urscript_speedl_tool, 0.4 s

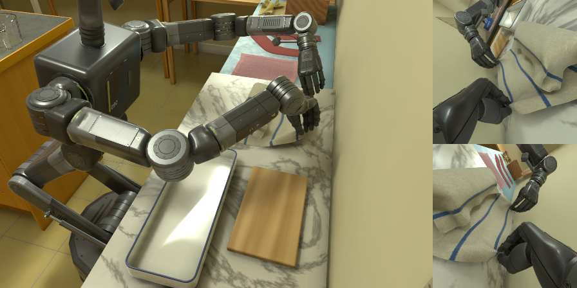R 251 614 780, 36 93 -3, 32 -9 94, 0, tips 15 33 123, 22 45 124, 4 44 124, -12 47 122, -28 49 109. L 314 615 981, 30 94 -18, 27 10 96, 0, tips 15 -38 125, 22 -51 126, 4 -48 126, -12 -47 122, -28 -49 109. Base. Camera 1528, 0 65 76, 100 0 0

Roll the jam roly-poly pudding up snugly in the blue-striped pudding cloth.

speedl(in_tool([0.013, 0.003, -0.068, 0.04, 0.08, 0.02]), a=5) # right
rq_move(255) # right
set_thumb([0.000, 0.000, 0.000]) # right
set_index([0.000, 0.000, 0.000]) # right
set_middle([0.000, 0.000, 0.000]) # right
set_ring([0.000, 0.000, 0.000]) # right
set_little([0.000, 0.000, 0.000]) # right
speedl(in_tool([0.014, 0.000, -0.063, -0.02, 0.07, 0.07]), a=5) # left
rq_move(255) # left
set_thumb([0.000, 0.000, 0.000]) # left
set_index([0.000, 0.000, 0.000]) # left
set_middle([0.000, 0.000, 0.000]) # left
set_ring([0.000, 0.000, 0.000]) # left
set_little([0.000, 0.000, 0.000]) # left
set_base([0.000, 0.000, 0.000])
